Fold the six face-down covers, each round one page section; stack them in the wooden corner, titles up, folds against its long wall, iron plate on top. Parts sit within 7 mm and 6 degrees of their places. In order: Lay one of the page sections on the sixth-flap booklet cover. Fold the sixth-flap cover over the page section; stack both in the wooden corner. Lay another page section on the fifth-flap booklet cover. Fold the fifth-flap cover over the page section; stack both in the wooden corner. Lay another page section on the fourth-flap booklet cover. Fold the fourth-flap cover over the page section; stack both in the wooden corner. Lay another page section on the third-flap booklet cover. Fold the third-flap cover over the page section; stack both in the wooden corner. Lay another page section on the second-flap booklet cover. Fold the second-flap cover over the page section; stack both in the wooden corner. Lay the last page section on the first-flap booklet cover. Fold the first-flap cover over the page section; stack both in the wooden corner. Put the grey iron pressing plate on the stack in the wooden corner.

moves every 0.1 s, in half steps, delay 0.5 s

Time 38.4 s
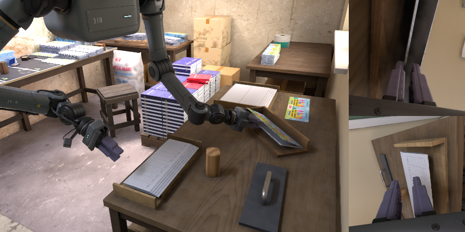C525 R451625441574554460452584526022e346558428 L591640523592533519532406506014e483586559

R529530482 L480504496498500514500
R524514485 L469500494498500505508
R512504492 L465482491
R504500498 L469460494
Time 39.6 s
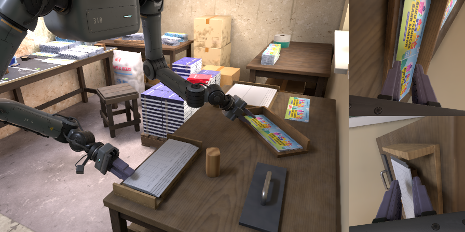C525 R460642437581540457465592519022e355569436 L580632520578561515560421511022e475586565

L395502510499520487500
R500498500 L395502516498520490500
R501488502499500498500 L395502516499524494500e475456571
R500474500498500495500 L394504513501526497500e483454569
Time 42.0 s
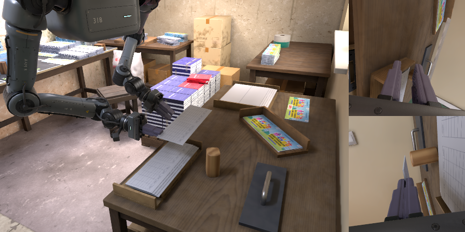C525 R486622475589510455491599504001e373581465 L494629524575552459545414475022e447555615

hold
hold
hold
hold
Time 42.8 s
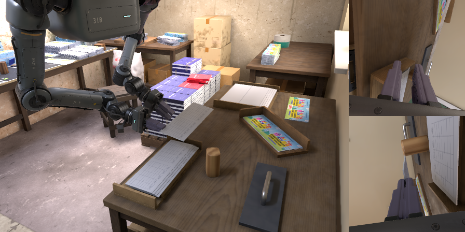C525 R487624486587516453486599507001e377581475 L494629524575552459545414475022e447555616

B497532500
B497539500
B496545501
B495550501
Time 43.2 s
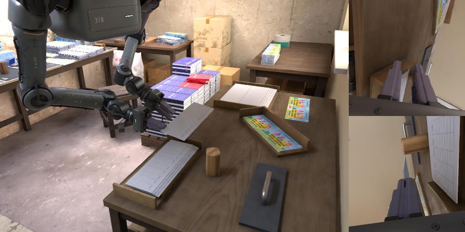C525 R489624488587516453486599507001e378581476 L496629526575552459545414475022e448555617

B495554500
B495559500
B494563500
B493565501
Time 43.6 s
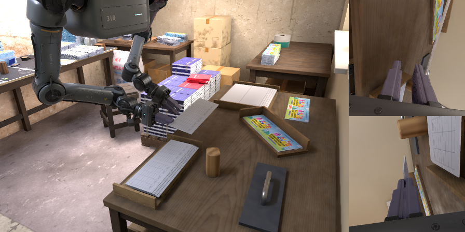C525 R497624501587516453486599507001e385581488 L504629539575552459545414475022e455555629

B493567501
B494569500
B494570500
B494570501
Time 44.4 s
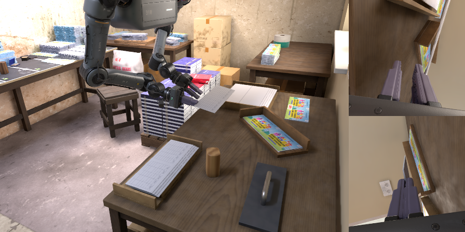C525 R526624549587516453486599507001e413581534 L533629587576552460545414475022e484555675

B495557501
B495553500
B495548500
B496542500
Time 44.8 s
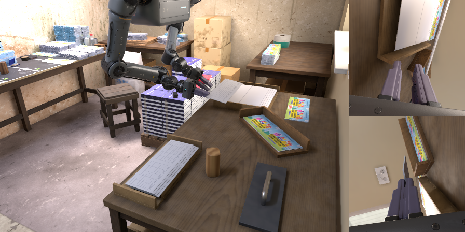C525 R542624575587516454486599507001e430581560 L549629614576552460545414475022e500555701

B497536500
B497529500
B498522500
B499515500
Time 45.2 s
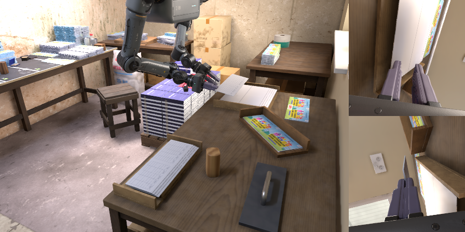C525 R554624594587516454486599507001e443581582 L561629633576552460545414475022e513555723

B499508500
hold
hold
hold
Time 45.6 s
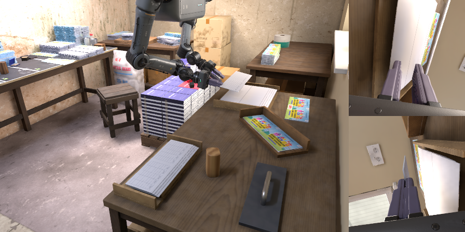C525 R563624609587516454486599507001e452581596 L570629648576552460545414475022e522555738

hold
hold
hold
hold
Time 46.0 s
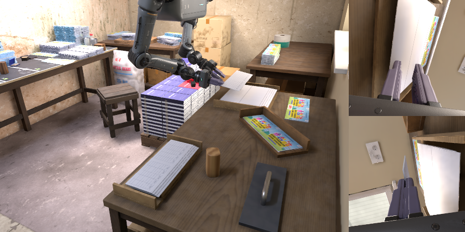C525 R565624612587516454486599507001e454581600 L572629650576552460545414475022e524555741

R500516500502500504500
R499534498503500507500
R499546498506500508500
R498550496506500508500
R498546496504500509500
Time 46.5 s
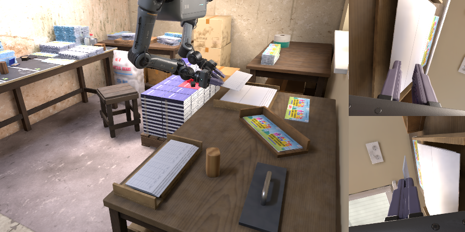C525 R565624612587516454486599507001e454581600 L572629650576552460545414475022e524555741

R499536498503502507512
R500520500
R500506500503500501500
hold
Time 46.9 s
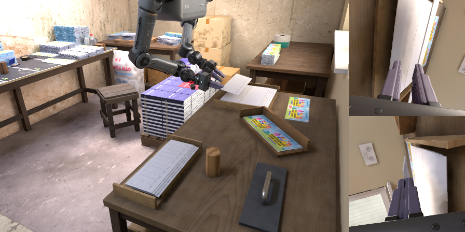C525 R565630612586521454482598510001e455581601 L572629650576552460545414475022e524555741

hold
hold
hold
hold
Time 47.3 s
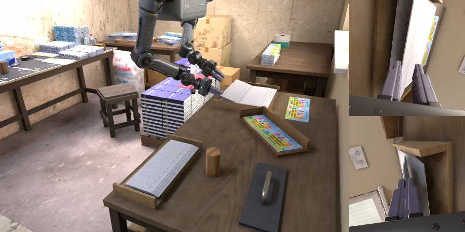C525 R564638611585526454477597512001e457581603 L572629650576552460545414475022e524555741

R500500500501500502500
R501504502507500515500
R501510502515500528500 L502502499
R500512500519500533500 L505516496498500496500
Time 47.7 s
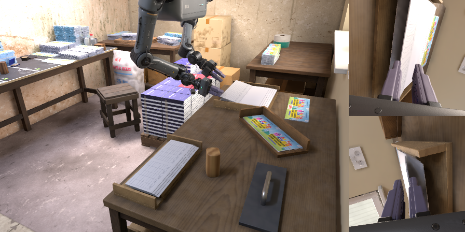C525 R564638611585526454477596513013e457581602 L572629650576552460545414475022e524555741

R497510499516500530500 L509532491497500493500
R486504504508500518500 L518552487494500492500
R474498510503498507487 L524564485493500490500
R461486496502490504500 L529554482494500492500
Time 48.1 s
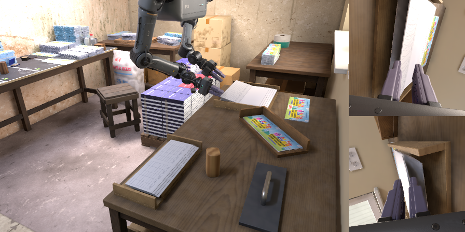C525 R565639611583535455469594516013e456581602 L572629650576552460545414475022e524555741

R455474474502482504500 L532536479
R462464455501474502500 L532522479499500498500
R474460448502470499500 L528510483
R490464448502466499500 L516502491
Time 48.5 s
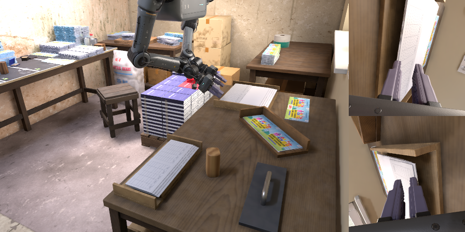C525 R563640612575553460453585525013e453580601 L575638648578546458540411478022e524560737

R508468448499464498500e486472370
R523474453500464496500e503472376 L501488502499500498500
R531480457500466496500e514470389 L500476500498500495500
R537488461500466496500 L500470500493500485500
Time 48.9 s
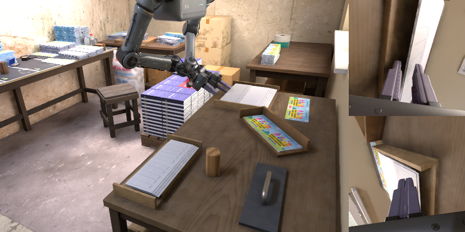C525 R554634606579555472448583518000e442577587 L582645644580542457537409480022e526566730

R544492465500464496500 L498468501488500477500
R551498468502464495500 L500470500488500477500
R555502471503464497500 L500476500490500483478
R558504474503464497500 L501486502493500490500
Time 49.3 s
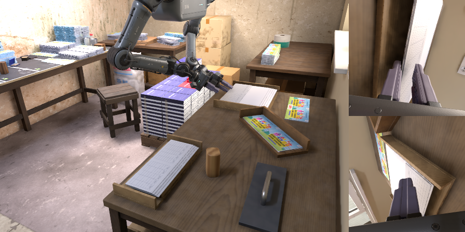C525 R556628595584554494446584504000e438571560 L583644643580541457536409481022e527567730

R560504473503464497500
R561504475503464497500
R559504476500464496500 L502496499
R557506475500464496500 L500482500498498495500
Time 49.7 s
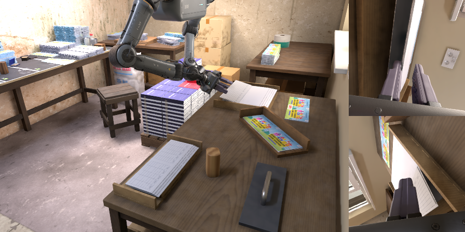C525 R567626587584551517450586490000e445565541 L583637643585525454522403488022e526567729

R555504475503466497500 L498464501496498491500
R545502478502472499500 L496442502493500485500
R532502488502480499500 L497426503490500483500
R525506511 L495438504492500486500
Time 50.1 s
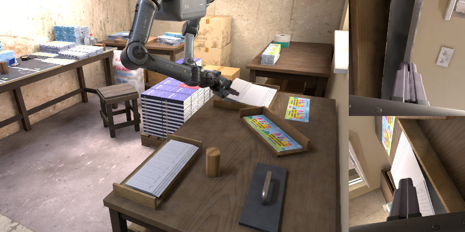C525 R580627581578548540457588479000e458563530 L583636643586522454519402490002e525567728

R521512532 L496458502495500489500
R526516554 L498476501
R533514564498500501500 L500494500
R526492552495500504500 L503514501501500502500
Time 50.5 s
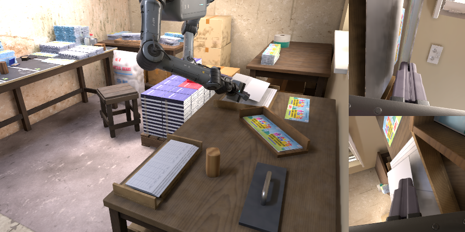C525 R590628577569546556464589471000e475562525 L582628643587515454513401493002e524566730

R508472532493500508500 L502532499502500505500
R479472522490500511500 L500548496504502509500
R458484528487500515500 L500560496506502513500
R449502538485500515500 L501564502508500512500
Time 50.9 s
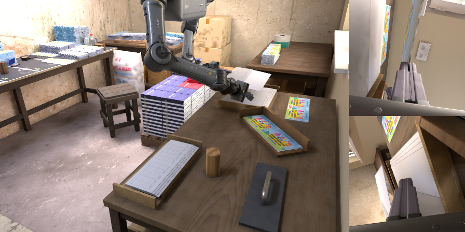C525 R595630583566545560466589470000e482565528 L582618644588506453505400497002e524564732

R453514543485500515500 L500562500508500512500
R463530549485500520500 L502550499505500511500
R477542556481502522500 L502536499503500507500
R507546545481502522500 L503518501
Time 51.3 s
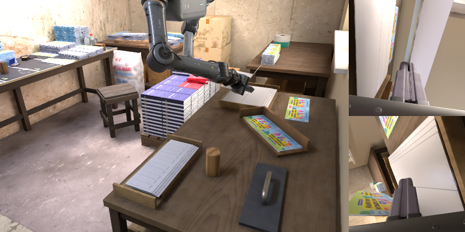C525 R597626591564552557461586465000e485566529 L582624644588510453509400495002e524565730

R532546527484500518500 L501504502501500502500
R531542510490500511500
R510542502
R490542498
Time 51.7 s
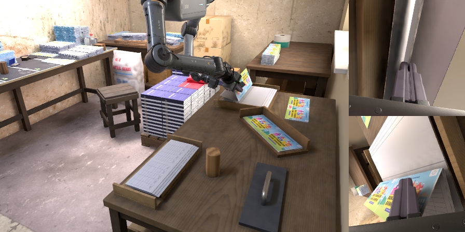C525 R586631602555568549449573455000e483567530 L582638643586520454518402491002e524568726

R484536498
R484534498
hold
hold
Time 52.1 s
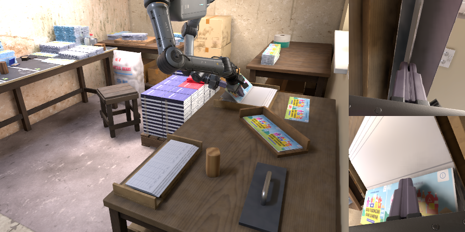C525 R591640608547578541441562448000e495571538 L583640644586522454519402490002e524568726

hold
hold
hold
hold
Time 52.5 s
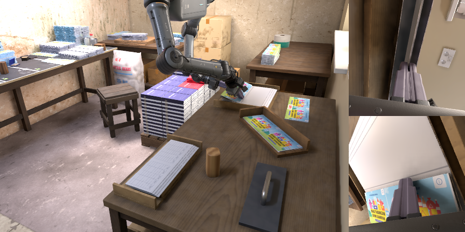C525 R591643608549577542442564450000e494571539 L583640644586522454519402490002e524568725

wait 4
R483528501
R491512500
R497494499
R497480499
R498472501
R502478499
hold
hold
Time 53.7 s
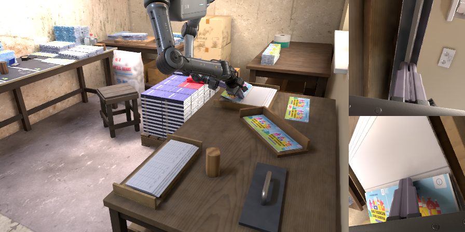C525 R591643608548577542442564450000e494572539 L583640644586522454519402490002e524568726

hold
hold
hold
L499500498
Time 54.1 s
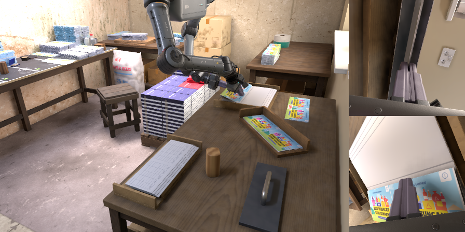C525 R590638608547578541441562448000e495571538 L582640644586522454519402490002e524568726

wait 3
R493486494500500500522
R486468489 L500498500
R478450479501500497500 L499486498
R466442474504502494500 L500468500
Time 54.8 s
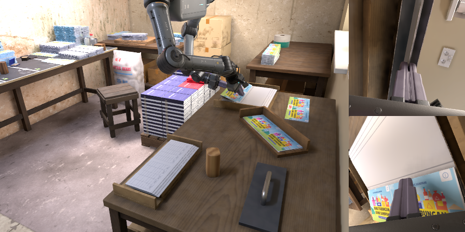C525 R590638608547578541441562448000e495571538 L582640643586522454519402490002e524568726

R450452466511510484500 L507448501
R435470459519516474500 L518436501500496500500
R428486456523520468500 L547450503501486502500
R426492452522526466500 L581472501502476504500
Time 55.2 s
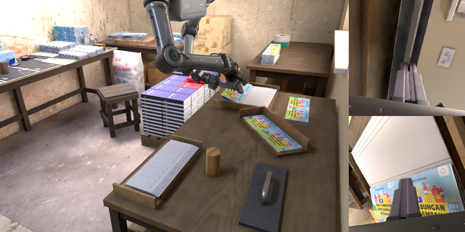C525 R588633606547578541441562448000e493570536 L582639643586522454519402490002e524568726

R426496448517534470500 L601486501502474504500e517528470
R428498447512542477500 L602492502502474504500e524532465
R431502450509546485500 L602496507502476505500e524530465
R435504453506548493500 L602500507501480508500
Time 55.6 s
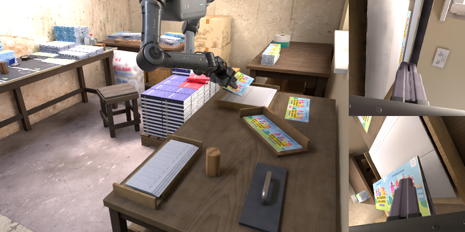C525 R577624598561566544447575460000e474565528 L586628644587522456520403490002e525565731

R438506455502550499500 L601502505501484508500
R441506456501552502500 L601502505501484508500
R441508456502552504500 L601500505501482508500
R442508458501550506500 L600500503500478504500
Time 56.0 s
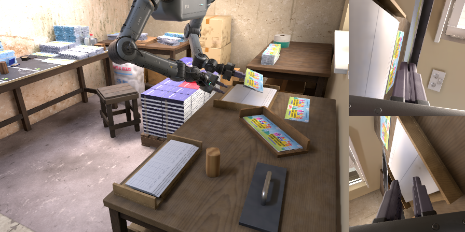C525 R561623587582548531455588483022e447557529 L607625644593526474525403493002e529570726

R443506460500550509500 L600500499501476502500
R443506462500550509500 L598496498502474499500
R450508467500542509500e486518546 L591494498501472497500
R461506476499532507500 L580496497498472496500
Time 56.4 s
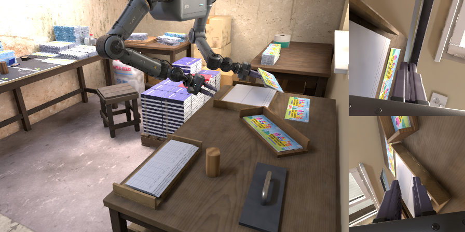C525 R547624577588547500453588502022e434555536 L630625646594532487532405496002e536576719

R478504486500518504500 L561496494499478498500
L539496498501486497500
R498502501500502500500 L518498501
L504500500500498500500
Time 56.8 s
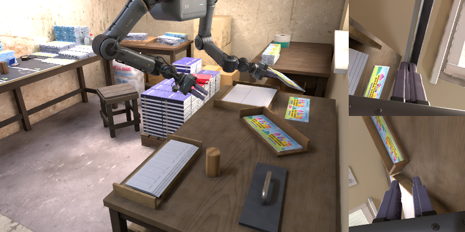C525 R535625568579553470452585520022e427557547 L652625646594533506533406501002e546583704

hold
hold
L500500500
R501500502
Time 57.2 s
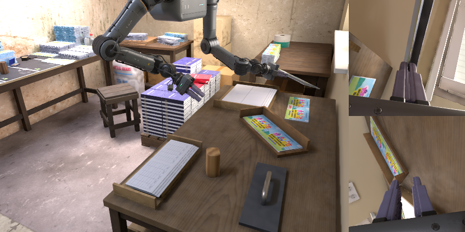C525 R531625565574555461452584526022e425558552 L664624645593531519530405506002e554586689

hold
B500496500
B501489500
B502482500
B503475500
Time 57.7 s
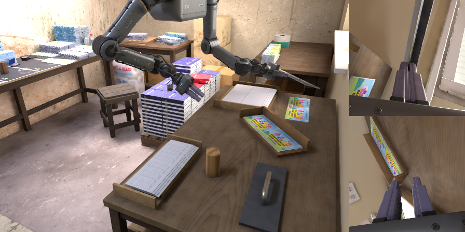C525 R531626565574555461452584526022e425559552 L664624645593531519531405506002e555586688

B503468500
B503461500
B504455499
B505450499
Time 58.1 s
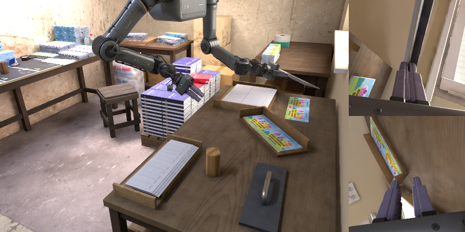C525 R530626565574555461452584526022e424559550 L663624644593531519530405506002e554586686

B505446500
B505441500
B506437499
B506434499
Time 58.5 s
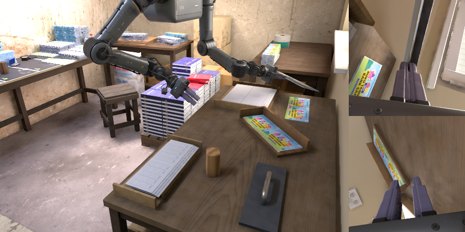C525 R523626553574555461452584526022e417559539 L656624632593531519530405506002e546586675

B506432500
B506431500
B507430499
B507430499
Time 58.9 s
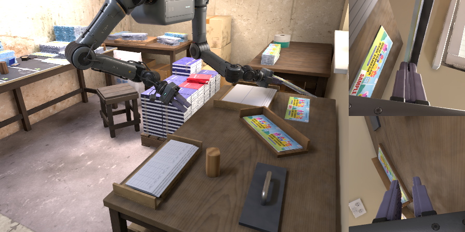C525 R510626532574555461452584526022e404559518 L643624612593531519530405506002e534586654

B506431500
R500500500 B506433500
B506435499
B506438499
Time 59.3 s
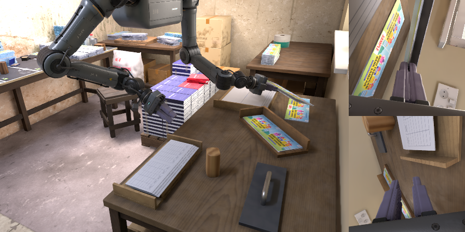C525 R494626506574555460452584526022e388559493 L627624585593531519531405506002e518586628

B506442500
B505446500
B504451500
B504457499
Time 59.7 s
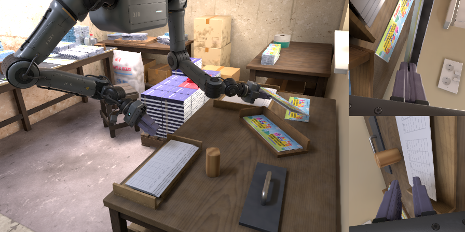C525 R478626480574555460452584526022e372559467 L611624559593531519531405506002e502586602

B503464499
B503470500
B502476500
B502483500
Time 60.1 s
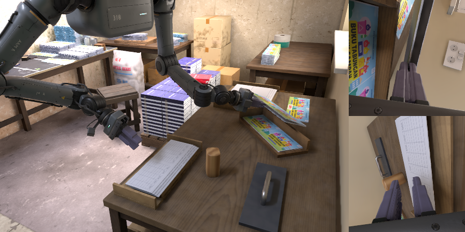C525 R464625457574554460452584526022e358559444 L597624536593531519531405506002e488586579

B501491500
hold
hold
hold
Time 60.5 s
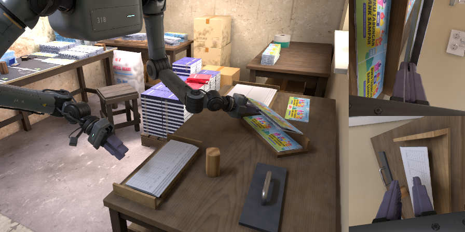C525 R455625444574554460452584526022e349559430 L589624522593531519531405506002e479586565

hold
hold
hold
hold
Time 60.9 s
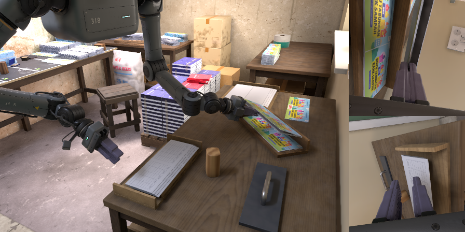C525 R452625438574555460452584526022e346559426 L585624517593531519531405506002e477586561

L506510508
L511524515
L516540517501500502500
L518552516
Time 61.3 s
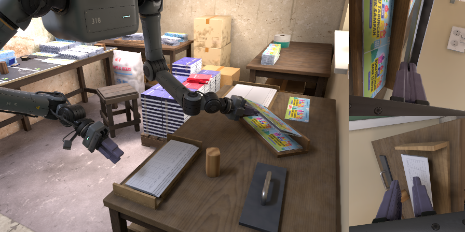C525 R452625439574555460452584526022e346559426 L586624517593531519531405506002e477586561

L515546513501498502500
L512536512
L510526508
L509518509498500501512
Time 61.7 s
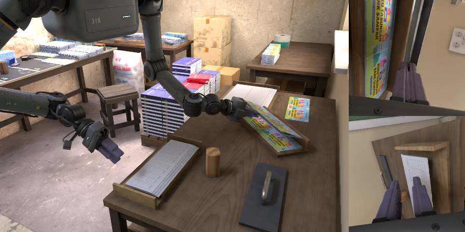C525 R452626439574555460452584526022e346559426 L587628520593531519531405506002e477586561

L503510507
hold
hold
L500500500
